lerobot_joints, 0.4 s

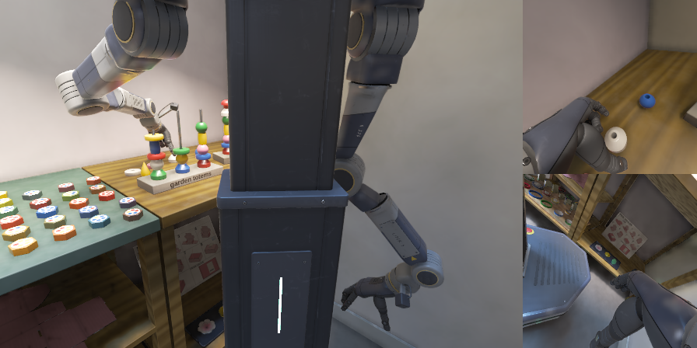R joints -7 6 125 45 3 -77 -168, 104 -289 546, 0 0 -100, 65 76 0, 96, tips 15 -12 123, 21 106 124, 4 106 125, -13 107 122, -28 104 102. L joints 51 66 -88 52 76 -35 25, 668 345 889, 11 -36 -93, -95 -30 0, 57, tips 15 2 124, 15 -96 125, 6 -44 74, -10 -40 66, -21 -40 59. Torso joints 642. Base. Camera -475 50 1172, 94 -7 -32, -7 -100 1
{"right_j1.pos": -6.9, "right_j2.pos": 6.4, "right_j3.pos": 124.9, "right_j4.pos": 44.8, "right_j5.pos": 3.4, "right_j6.pos": -77.3, "right_j7.pos": -167.7, "right_grip.pos": 100, "right_thumb_x.pos": 15.0, "right_thumb_y.pos": -12.0, "right_thumb_z.pos": 123.1, "right_index_x.pos": 21.1, "right_index_y.pos": 105.7, "right_index_z.pos": 124.2, "right_middle_x.pos": 4.0, "right_middle_y.pos": 106.3, "right_middle_z.pos": 125.3, "right_ring_x.pos": -12.5, "right_ring_y.pos": 106.7, "right_ring_z.pos": 121.6, "right_little_x.pos": -28.1, "right_little_y.pos": 104.4, "right_little_z.pos": 102.2, "left_j1.pos": 50.6, "left_j2.pos": 65.8, "left_j3.pos": -88.3, "left_j4.pos": 52.0, "left_j5.pos": 76.0, "left_j6.pos": -34.5, "left_j7.pos": 24.5, "left_grip.pos": 59, "left_thumb_x.pos": 14.6, "left_thumb_y.pos": 1.8, "left_thumb_z.pos": 123.9, "left_index_x.pos": 14.8, "left_index_y.pos": -95.7, "left_index_z.pos": 125.3, "left_middle_x.pos": 5.9, "left_middle_y.pos": -43.6, "left_middle_z.pos": 73.8, "left_ring_x.pos": -10.0, "left_ring_y.pos": -39.9, "left_ring_z.pos": 65.6, "left_little_x.pos": -21.3, "left_little_y.pos": -39.6, "left_little_z.pos": 59.3, "t1.pos": 641.7, "forward.pos": 0.0, "left.pos": 0.0, "turn_left.pos": 0.0}

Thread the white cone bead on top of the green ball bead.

{"right_j1.pos": -6.9, "right_j2.pos": 6.4, "right_j3.pos": 124.8, "right_j4.pos": 44.8, "right_j5.pos": 3.4, "right_j6.pos": -77.3, "right_j7.pos": -167.7, "right_grip.pos": 100, "right_thumb_x.pos": 14.9, "right_thumb_y.pos": -12.0, "right_thumb_z.pos": 123.1, "right_index_x.pos": 21.1, "right_index_y.pos": 105.6, "right_index_z.pos": 124.3, "right_middle_x.pos": 3.9, "right_middle_y.pos": 106.3, "right_middle_z.pos": 125.3, "right_ring_x.pos": -12.6, "right_ring_y.pos": 106.7, "right_ring_z.pos": 121.6, "right_little_x.pos": -28.2, "right_little_y.pos": 104.3, "right_little_z.pos": 102.2, "left_j1.pos": 48.6, "left_j2.pos": 62.3, "left_j3.pos": -87.1, "left_j4.pos": 47.1, "left_j5.pos": 77.3, "left_j6.pos": -31.9, "left_j7.pos": 19.5, "left_grip.pos": 27, "left_thumb_x.pos": 14.7, "left_thumb_y.pos": -20.2, "left_thumb_z.pos": 124.0, "left_index_x.pos": 14.9, "left_index_y.pos": -74.6, "left_index_z.pos": 125.3, "left_middle_x.pos": 5.8, "left_middle_y.pos": -43.4, "left_middle_z.pos": 73.7, "left_ring_x.pos": -10.1, "left_ring_y.pos": -39.8, "left_ring_z.pos": 65.6, "left_little_x.pos": -21.0, "left_little_y.pos": -39.6, "left_little_z.pos": 59.4, "t1.pos": 641.7, "forward.pos": 0.0, "left.pos": 0.0, "turn_left.pos": 0.0}
